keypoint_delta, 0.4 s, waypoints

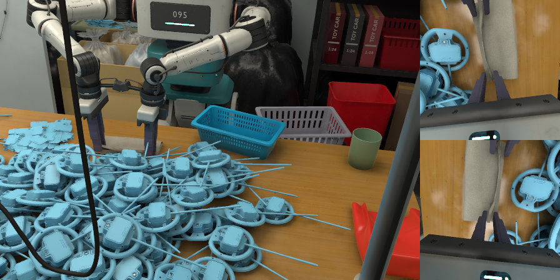R -312 730 1165, 7 100 -1, -18 0 -98, 17. L -155 729 1137, -7 100 1, 17 0 98, 22. Camera 749, 2 52 86, 100 -3 0

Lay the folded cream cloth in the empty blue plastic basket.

R500483498502501510498501487 L499484498502500506499500491
